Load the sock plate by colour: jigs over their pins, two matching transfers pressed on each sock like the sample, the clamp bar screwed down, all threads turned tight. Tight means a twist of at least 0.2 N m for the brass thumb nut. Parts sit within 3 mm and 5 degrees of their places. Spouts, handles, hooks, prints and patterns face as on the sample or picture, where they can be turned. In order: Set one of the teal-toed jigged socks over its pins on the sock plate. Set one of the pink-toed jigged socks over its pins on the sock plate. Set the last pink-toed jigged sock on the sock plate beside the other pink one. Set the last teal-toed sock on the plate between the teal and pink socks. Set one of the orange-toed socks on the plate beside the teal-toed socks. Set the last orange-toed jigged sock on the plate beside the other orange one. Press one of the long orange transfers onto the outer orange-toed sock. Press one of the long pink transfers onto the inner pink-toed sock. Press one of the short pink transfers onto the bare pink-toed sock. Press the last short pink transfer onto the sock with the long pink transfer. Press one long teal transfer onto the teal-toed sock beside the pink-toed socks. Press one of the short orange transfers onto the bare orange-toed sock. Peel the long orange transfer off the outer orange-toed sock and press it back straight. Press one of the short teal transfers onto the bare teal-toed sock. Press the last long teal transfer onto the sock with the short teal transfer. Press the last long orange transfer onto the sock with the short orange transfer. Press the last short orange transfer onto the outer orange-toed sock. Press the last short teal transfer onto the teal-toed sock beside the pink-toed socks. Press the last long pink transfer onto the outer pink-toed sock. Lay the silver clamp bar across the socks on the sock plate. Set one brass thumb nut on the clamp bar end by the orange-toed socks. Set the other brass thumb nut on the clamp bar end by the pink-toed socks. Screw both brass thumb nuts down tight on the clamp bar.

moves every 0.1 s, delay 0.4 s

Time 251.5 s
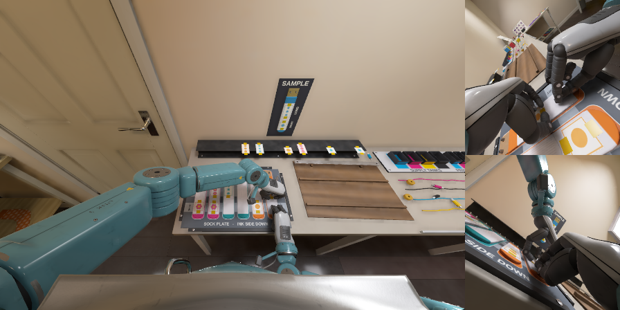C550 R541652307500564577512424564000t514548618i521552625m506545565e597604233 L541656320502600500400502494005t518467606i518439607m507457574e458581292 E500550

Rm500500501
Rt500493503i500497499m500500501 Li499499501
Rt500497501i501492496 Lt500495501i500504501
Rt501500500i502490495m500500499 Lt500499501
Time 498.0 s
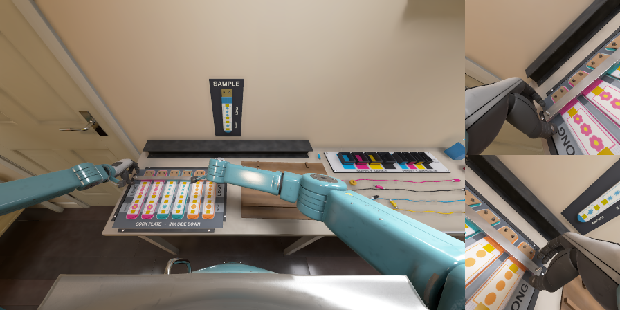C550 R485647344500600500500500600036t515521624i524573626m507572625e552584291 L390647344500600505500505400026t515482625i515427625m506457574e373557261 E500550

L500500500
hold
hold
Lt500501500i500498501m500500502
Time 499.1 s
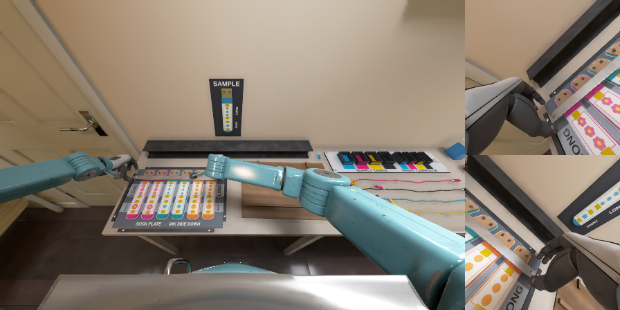C550 R485643344500600500500500600036t515521624i524573626m507572625e553583292 L390643344500600500500500400037t515488626i516417627m506456589e373554262 E500550

R500499500i500499500 Lt501500500i501498499m500497499
R505496499500498500500t500499500i501500500m500501500 L505496499t500494501i501503500m500509500
R513491498501496500500i500501500 L512491497500501500500t500489501i501508499m500512500
R527488497501492500500i500501500 L525487495500502500500t500485501m500512500
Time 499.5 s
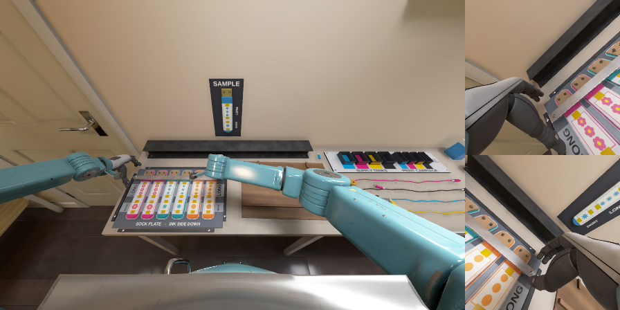C550 R485643344500600500500500600036t515521624i524573626m507572625e553583292 L390643344500600500500500400096t515511623i523399626m506401626e373554262 E500550

R540487496501488500500 L540486492501503500500t500487500i500504498m500512500
R551490495501485500500e564491497 L550490490501504500500t500488500i500506499m500512500
R556495493501484501500e568487491 L555495489501505500500t500488500i500511500m500512500
R557499493501483501500e566485485 L557499489500505500500t500488500i500513500m500512500
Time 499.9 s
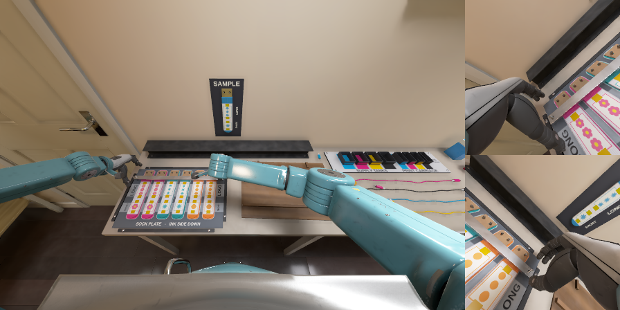C550 R488642344500600501497499600037t515521624i524573626m507573625e557583292 L392642343500600500499500400088t515506624i524404627m506404625e372554262 E500550

R558501493501483500500e562482480 L557500488500505500500t500489500i500512500m500505500
R555500494501484500500e555480479 L557500488501505500500t500497500i500505500m500505500
R550500494501485501500e546479479 L557501488501505499500t500498500i500505500
R537500496500489501500 L557501489500505499500t500501500i500501500m500501500
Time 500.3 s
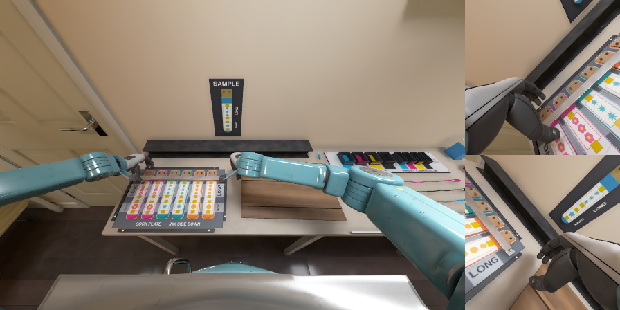C550 R510638341499600503475497597038t515520624i524574626m507573625e589578289 L415638339500600501493501400056t515489624i524416625m506420625e374556264 E500550

R521500498500494500500 L556500489500505500500t500496500i500503500m500502500e523516523
R508501499 L556500489501505500500t500498500m500501500e526516524
R502501500500499500500 L556500489501505500500t500497500m500502500e529517524
L557500488500504500500t500493499i500504500m500503499e533518523
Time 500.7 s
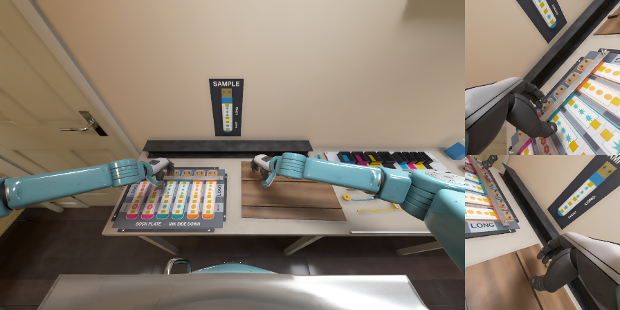C550 R530638339498600505455495589038t515520624i524574626m507573625e605572282 L436638335500600502487502401043t515482624i524424625m506426625e378561269 E500550

L557500488500505500500t500499500i500501500m500499500e536518522
L557500488501505499500t500501500e539517520
L556501488501505500500i500498500e541517518
R500499500 L556500489501505500500i500499500e544515516
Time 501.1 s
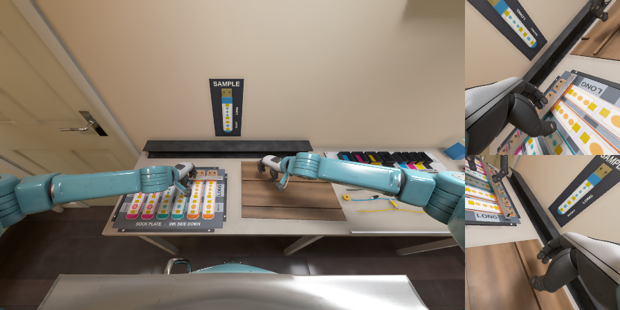C550 R536638338497600505450494586038t515520624i524574626m507573625e610569280 L460638330500600503480503402038t515480625i524426625m506427625e389568279 E500550

L557500489501505500500e546514514
L553500489501504499500e544511511
L546500490500504499500
L533499493500503500500
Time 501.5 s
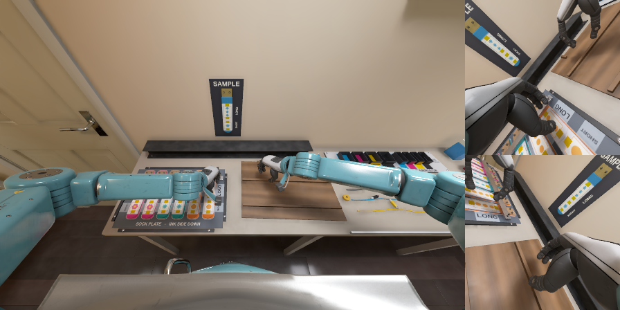C550 R536638338497600505450494586038t515520624i524574626m507573625e610569280 L484638325501600504473504404037t515479624i524427625m506427625e405575287 E500550

L518500496
L506500499
L501500500
hold
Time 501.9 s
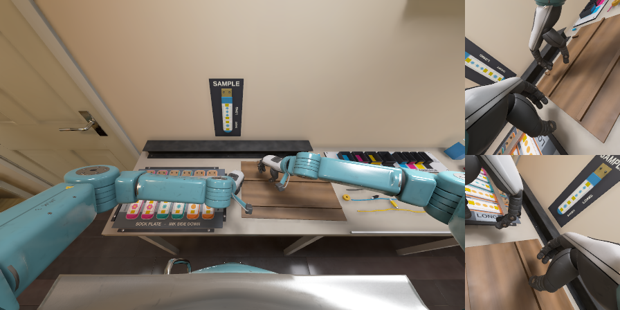C550 R536637338497600505450495586038t515520624i524574626m507573625e610569280 L506638321502600505467505406038t515479624i524427625m506426625e424580292 E500550

hold
hold
B500495500
B500486500
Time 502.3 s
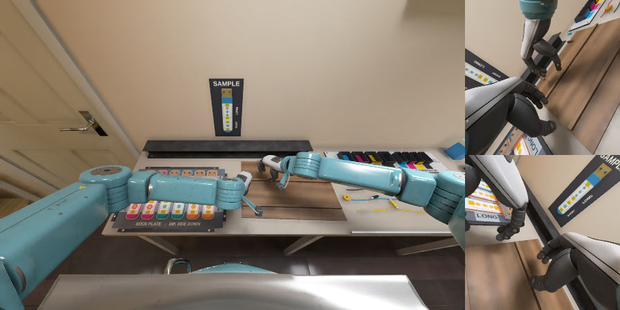C550 R536637338497600505450494586038t515520624i524574626m507573625e610569280 L511637320501600505466505406038t515479624i524427625m506426625e428581293 E500550

B500475500
B500466500
B500458500
B500451500
B500445500
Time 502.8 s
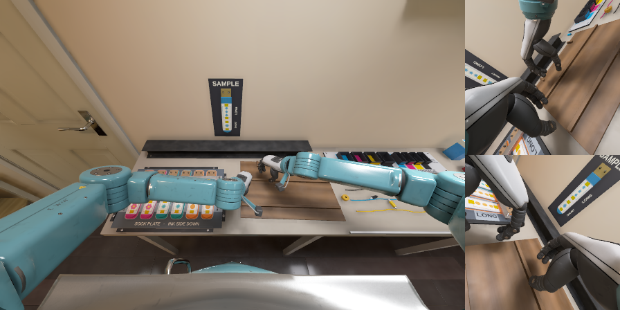C550 R536637338497600505450495586038t515520624i524574626m507573625e611569280 L511637320502600505466505406038t515479624i524427625m506426625e429581293 E500550

B500440500
B500436500
B501433500
B501432500
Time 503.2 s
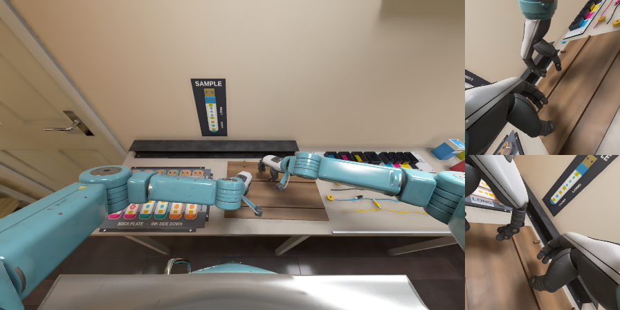C550 R536637338497600505450495586038t515520624i524574626m507573625e614569280 L511637320502600505466505406038t515479624i524427625m506426625e432581293 E500550

B500432500
B500434500
B500438500
B500442500
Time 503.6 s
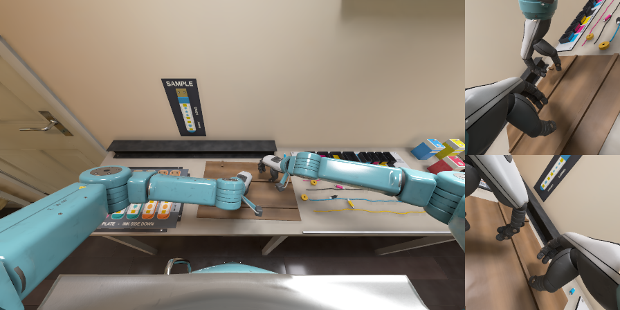C550 R536637338497600505450494586038t515520624i524574626m507573625e610569280 L511637320501600505466505406038t515479624i524427625m506426625e428581293 E500550

B500447500
B500454500
B500462500
B500470500
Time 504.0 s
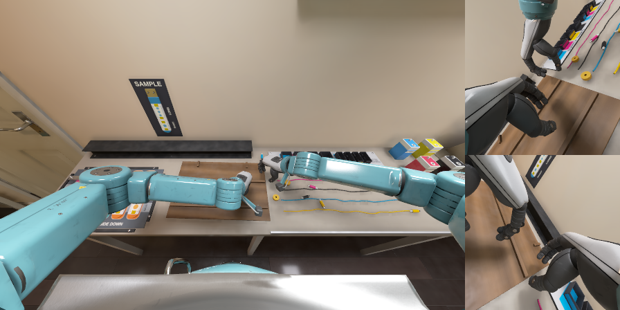C550 R535637338497600505450494586038t515520624i524574626m507573625e613569280 L511637320501600505466505406038t515479624i524427625m506426625e431581293 E500550

B500479500
B500489500
hold
hold
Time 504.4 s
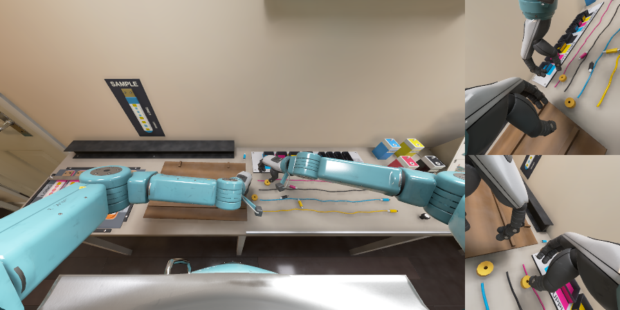C550 R535637338497600505450494586038t515520624i524574626m507573625e609569280 L510637320501600505466505406038t515479624i524427625m506426625e428581293 E500550

hold
hold
hold
R499504500 L502504500
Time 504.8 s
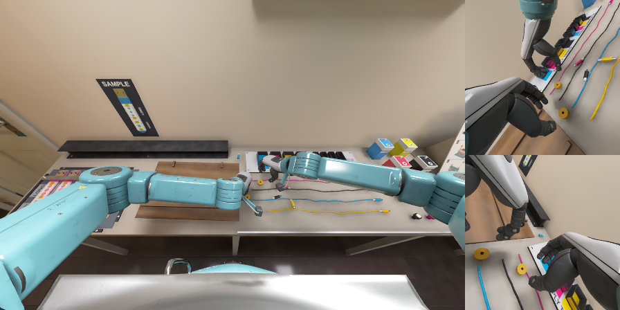C550 R535637338497600505450494586038t515520624i524574626m507573625e609569280 L510637320501600505466505406038t515479624i524427625m506426625e428581293 E500550

R497508500 L504508501
R495514499 L508514501
R494518499 L510518501
R494520500 L510520501
